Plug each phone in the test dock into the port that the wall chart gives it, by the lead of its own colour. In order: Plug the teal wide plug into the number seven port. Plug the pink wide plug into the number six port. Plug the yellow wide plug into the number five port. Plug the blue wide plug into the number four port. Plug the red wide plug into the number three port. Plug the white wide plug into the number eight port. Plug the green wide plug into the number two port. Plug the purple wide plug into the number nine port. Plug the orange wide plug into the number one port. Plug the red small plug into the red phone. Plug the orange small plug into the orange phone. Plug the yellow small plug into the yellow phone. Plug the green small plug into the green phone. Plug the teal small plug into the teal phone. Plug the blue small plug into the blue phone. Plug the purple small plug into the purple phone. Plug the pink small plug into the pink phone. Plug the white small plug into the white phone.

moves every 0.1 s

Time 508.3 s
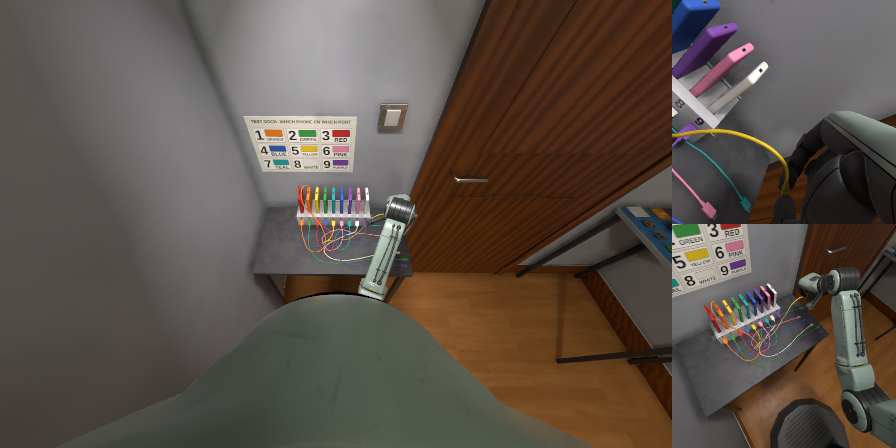C555 R558679381527596502510495599000t521543628i526568631m508554576r487552568e513660277

R453486511500500514500
R453486511500500514500
R453486511500500515500
R453486512500500515500
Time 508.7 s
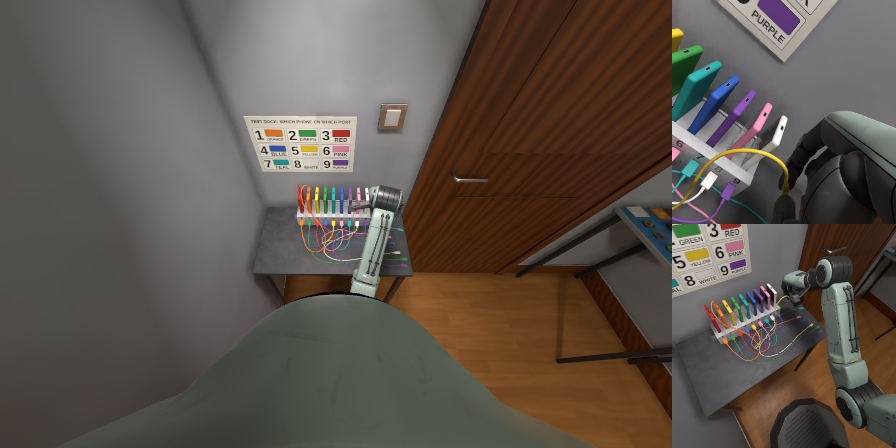C555 R536673386507600503510496599000t521543628i526569631m508554576r487552568e511659282

R453486512501500514500
R453487511501500514500t505517491i502483489m500500499
R453487511500500514500
R454487511500500514500
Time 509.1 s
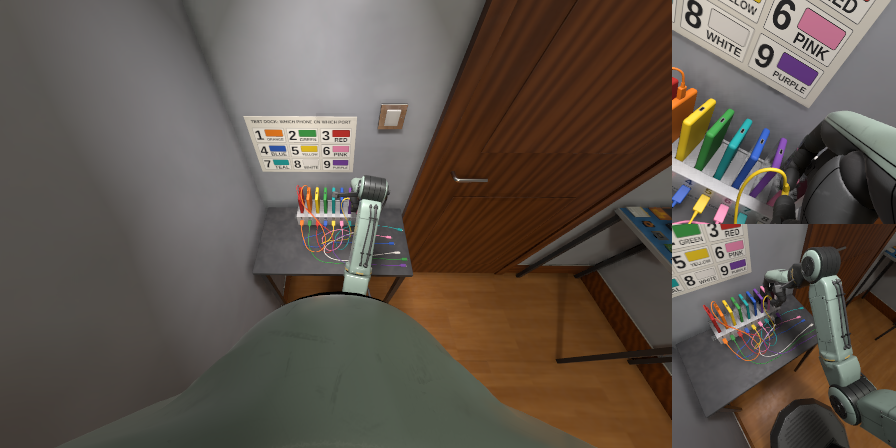C555 R514667391486599504511498599000t522543629i524569631m508554576r487552568e508657287

R454487511500500514500
R454488513501500514500
R455490516501500514500
R460496519501500513500
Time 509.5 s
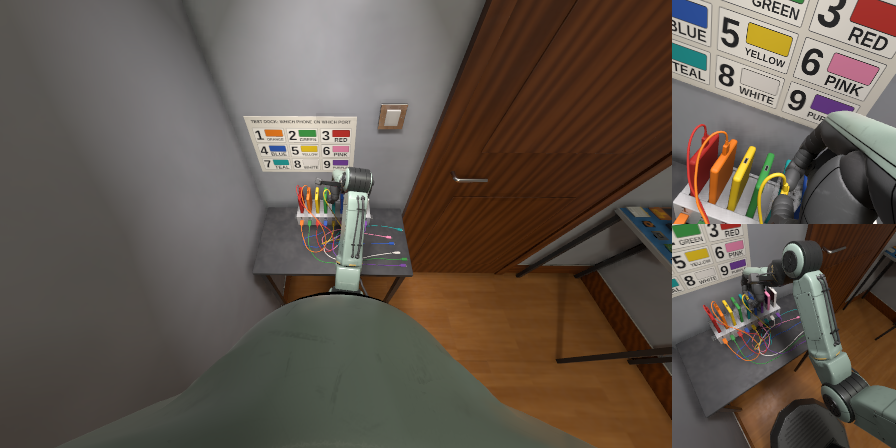C555 R493662397466594505511499599000t523543629i524568630m508554575r487552568e504655292

R468502523501500511500
R475508527501500509500
R480512530501500507500t501518490
R485515527501501505500
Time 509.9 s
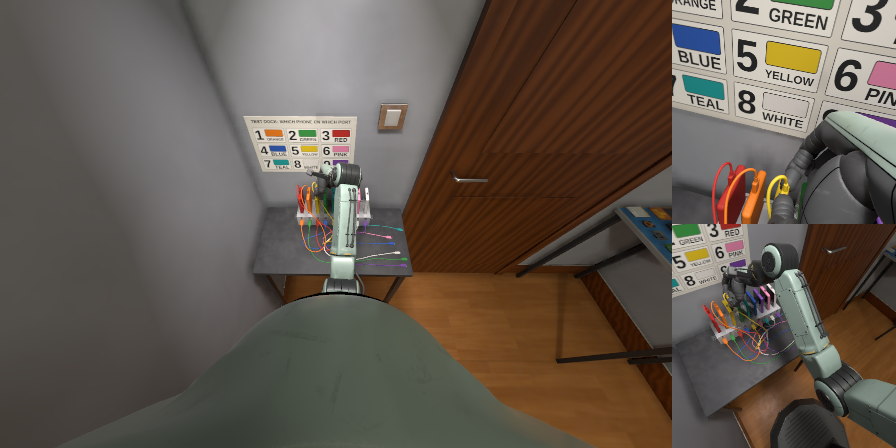C555 R480664409454589505511500599000t523543628i524568630m508554575r487552568e502652298

R488517521501501504500
R492519513
R495520505501500501500
R498515501
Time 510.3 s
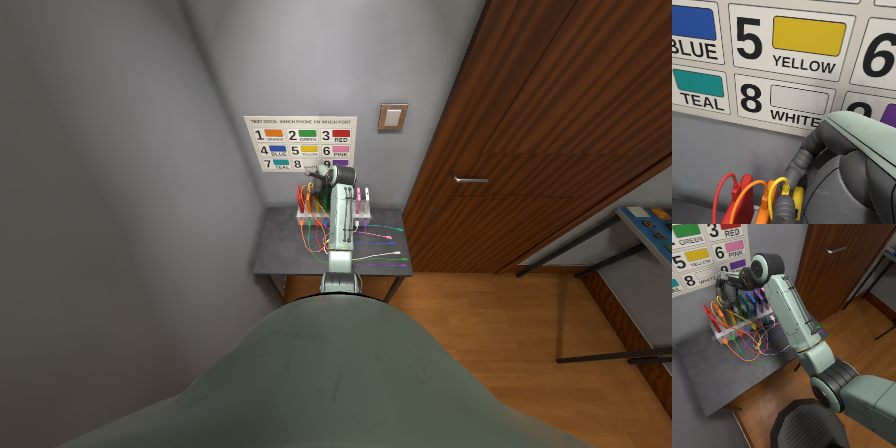C555 R476672415450587505511501599000t522543628i524568630m508554575r487552568e501650300

R500507500
hold
hold
R501500500
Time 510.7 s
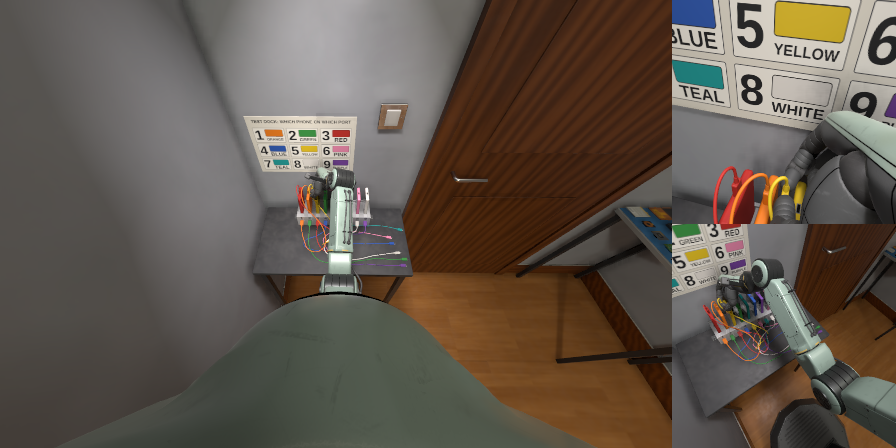C555 R476674415450587505511500599000t522543628i524569630m508554575r487552568e501651299

R505499501501502500500
R509499501502502501500
R510500501503502501500
R508501501502502501500
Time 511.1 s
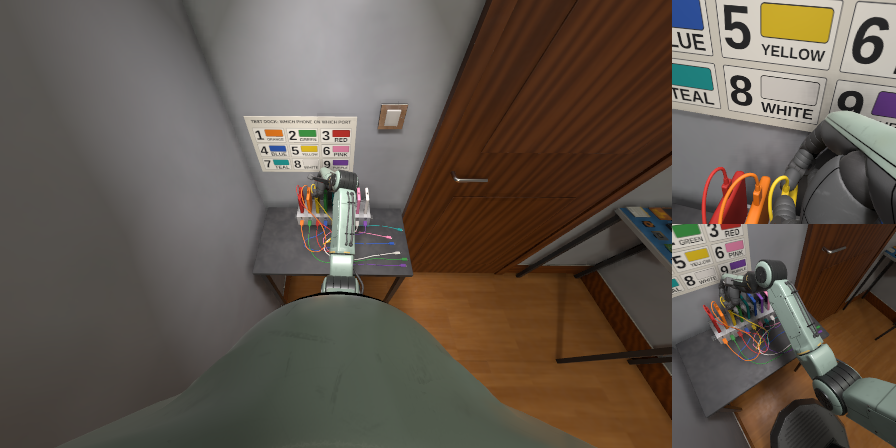C555 R479674416450586509514498599000t522543628i524569631m508554575r487552568e502652298

R504503501
R501505500
R499506500
R499506500
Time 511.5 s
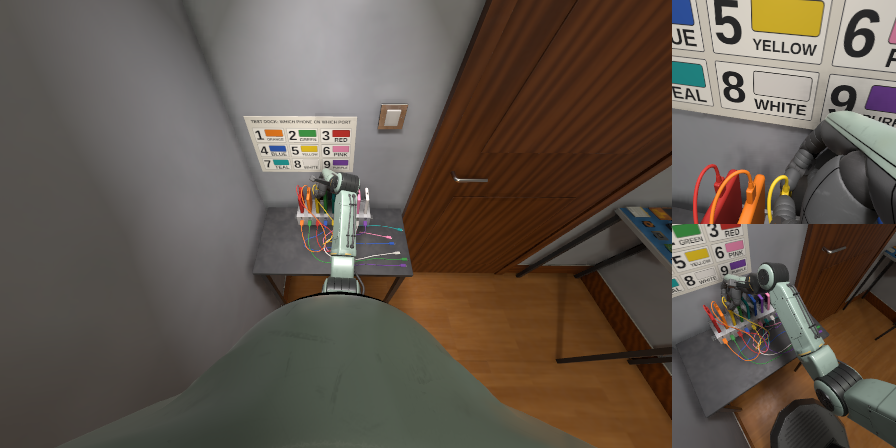C555 R480675416449586510514497599000t522543628i524569631m508554575r487552568e503652297

R499507500
R499509500
hold
R498509499
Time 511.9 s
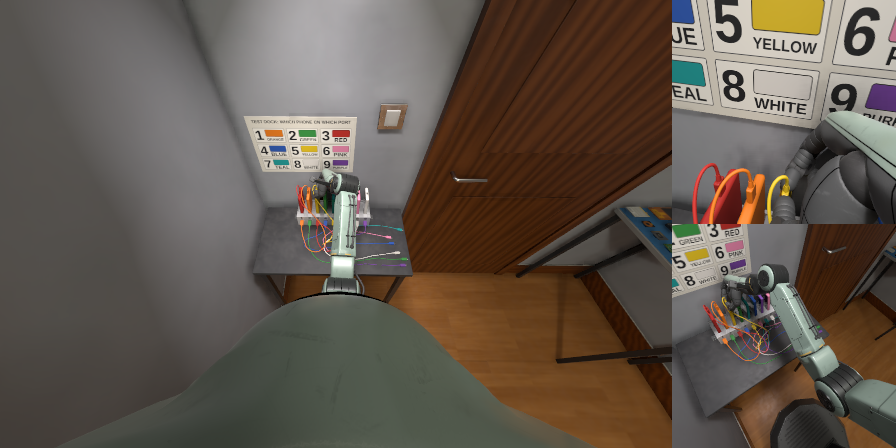C555 R480676417449585511515496599000t522542628i524568630m508554575r487552568e502652298

hold
hold
R499507500
hold
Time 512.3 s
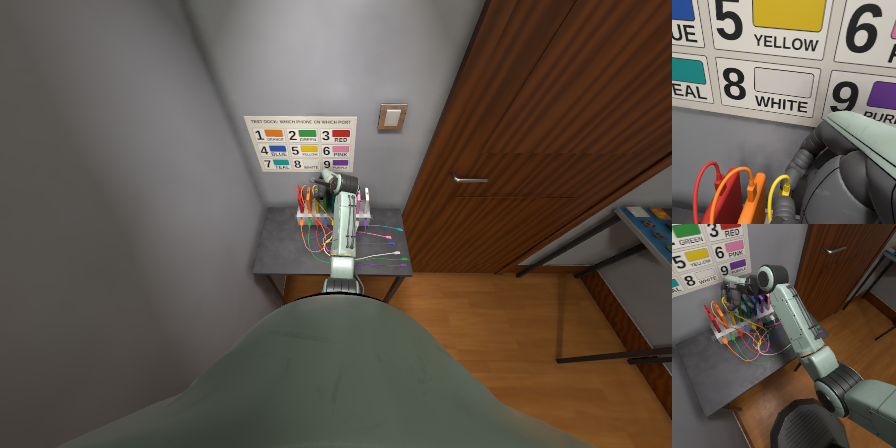C555 R479676416449585511515496599000t522542628i524568630m508554575r487552568e502652297

hold
R498509500
R498511500
R498512499
R498514499
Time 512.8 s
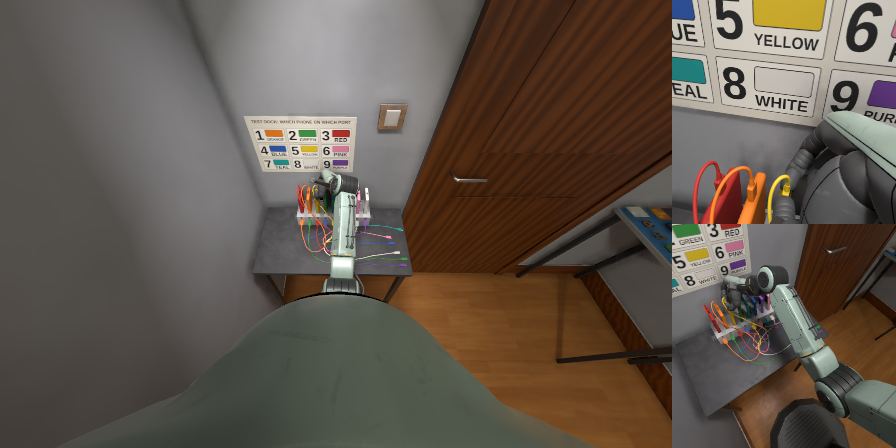C555 R479677417449585511515496599000t522542628i524569630m508554575r487552568e502652297

R498513500
hold
hold
R499508500t503518491i504483491m500500501
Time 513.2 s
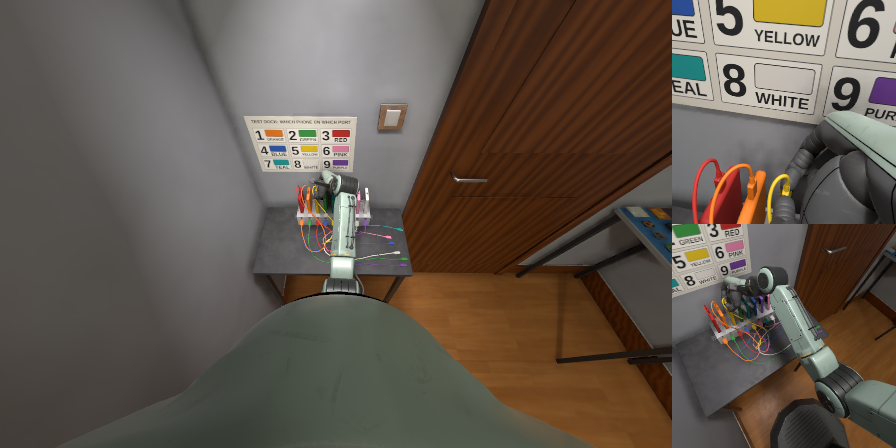C555 R479677417449586511514496599000t522542628i524569630m508554575r487552568e502652297

R499505500t502513494i502489494m500499504r500499503
R499503500t501504498i501498498m500498509r500497508
R500500500t500498500i499505500m500499508r500499508
Rt500497501i499505501m500500506r500499507
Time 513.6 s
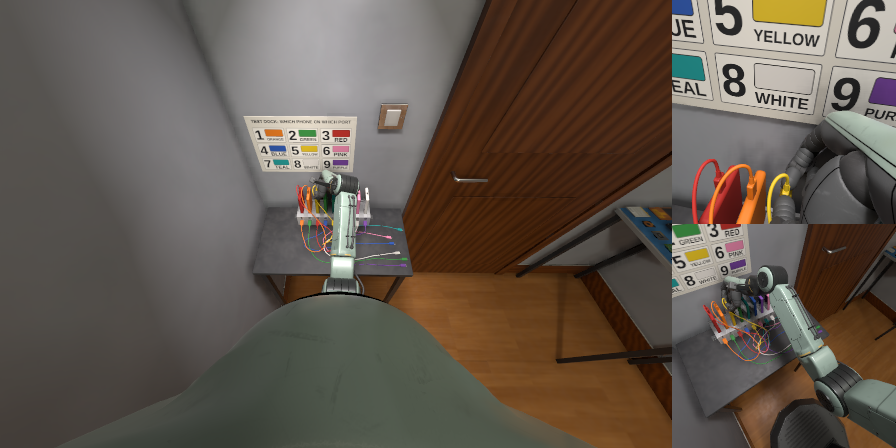C555 R480677416449586510514497599001t522541628i524571630m508552584r487550576e502652297

R500499500t500496501i499505501m500500503r500499505
R505494500t500497501i500502500m500500503
R510489500t500499501m500500503
R513487500i500499500m500500503
